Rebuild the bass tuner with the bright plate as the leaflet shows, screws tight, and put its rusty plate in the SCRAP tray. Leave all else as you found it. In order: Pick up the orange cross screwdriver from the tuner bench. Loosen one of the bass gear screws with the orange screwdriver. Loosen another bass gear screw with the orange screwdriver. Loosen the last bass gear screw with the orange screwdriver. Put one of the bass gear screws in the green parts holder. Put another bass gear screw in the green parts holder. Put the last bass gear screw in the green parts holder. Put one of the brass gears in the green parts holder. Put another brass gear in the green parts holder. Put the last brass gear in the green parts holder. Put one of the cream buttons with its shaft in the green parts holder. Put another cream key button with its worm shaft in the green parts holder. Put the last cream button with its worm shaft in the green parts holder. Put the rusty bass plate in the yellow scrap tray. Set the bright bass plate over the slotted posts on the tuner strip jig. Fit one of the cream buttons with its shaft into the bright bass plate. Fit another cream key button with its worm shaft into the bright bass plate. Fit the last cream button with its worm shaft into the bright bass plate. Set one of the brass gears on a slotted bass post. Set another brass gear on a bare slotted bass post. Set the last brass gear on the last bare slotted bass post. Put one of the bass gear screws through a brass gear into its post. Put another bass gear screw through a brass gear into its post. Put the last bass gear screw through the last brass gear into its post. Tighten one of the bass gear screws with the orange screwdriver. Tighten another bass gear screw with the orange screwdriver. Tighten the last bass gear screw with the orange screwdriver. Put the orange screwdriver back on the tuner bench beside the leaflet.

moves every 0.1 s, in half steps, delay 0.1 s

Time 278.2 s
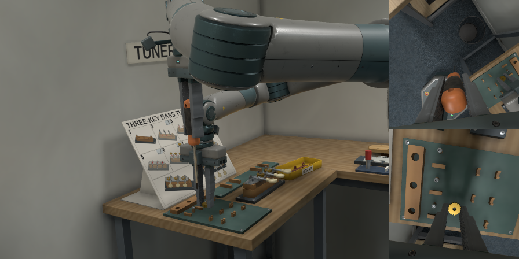C510 R502605537500600501581501442023e563528595 L496543478501600500456500590033e513496397

R609448597517500486500
R615452603519500485500
R618456603520500483500
R612464598519500485500
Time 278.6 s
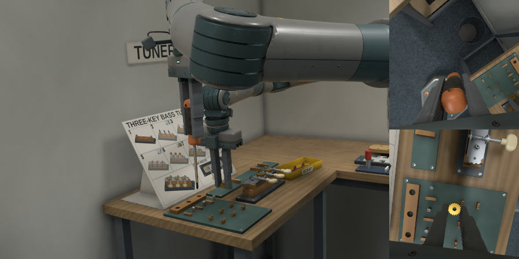C510 R517597551505599509581501442023e568522610 L496543478501600500456500590033e513496397

R602474587517500486500
R582484572514500488500
R562492554510502490500
R539496531
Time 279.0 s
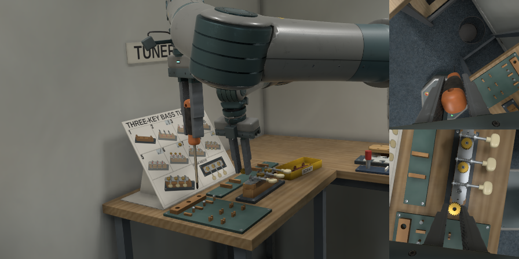C510 R533592565512598519582501442023e575518621 L497543478501600500456500590033e513496397

hold
hold
hold
hold
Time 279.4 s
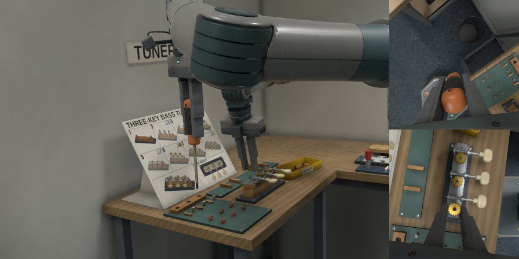C510 R538592569515597521581500441023e577517624 L496543478501600500456500590033e513497397

R503512500
R503526500
R503538500
R503540500500498500500
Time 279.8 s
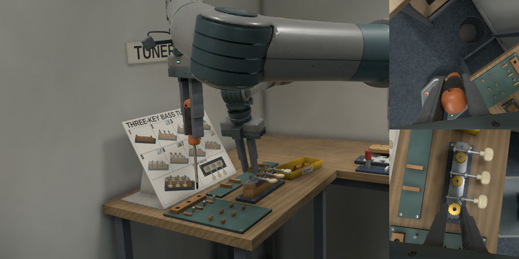C510 R538594569515597521581500441023e577518624 L496543478501600500456500590033e513496397

R504532502
R504522502
R505512504
R506506505
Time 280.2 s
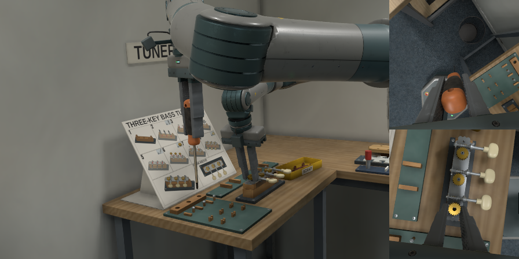C510 R538599569515597521581500442023e577522623 L496543478501600500456500590033e513496397

R507502507
R507502507498500501500
R506502505489500508500
R505500504475500517500
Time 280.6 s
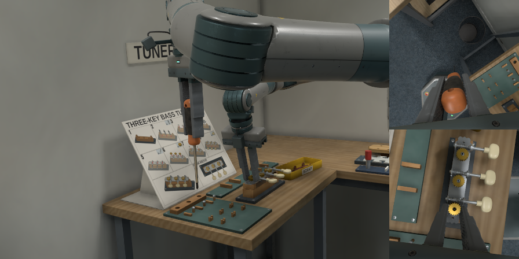C510 R538600570515597521582500442023e578522624 L496543478501600500456500590033e513496397

R504498502467500523500
R503498500464500525500
R502498499474502518500
hold
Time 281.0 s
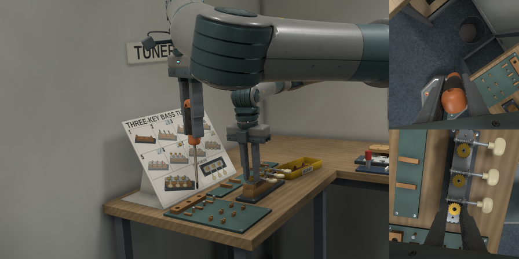C510 R538600570503600504582500442023e587524633 L497543478501600500456500590033e513496397

hold
hold
hold
hold
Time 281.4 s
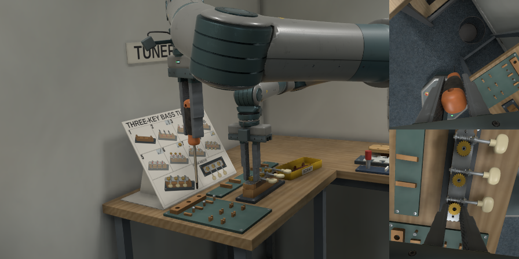C510 R538600570500600500581500442023e590526637 L496544478501600500456500590033e513497397

hold
R503500500
R502502499
R502504499
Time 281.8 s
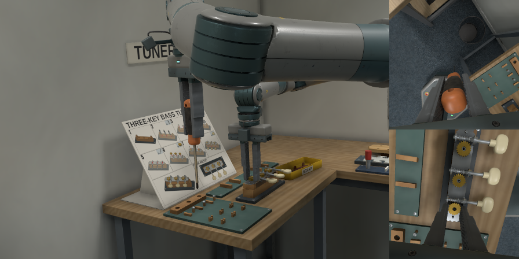C510 R538600570500600500581500441023e590526637 L497543478501600500456500590033e513497397

R502504499500500500511
R503504500
hold
hold
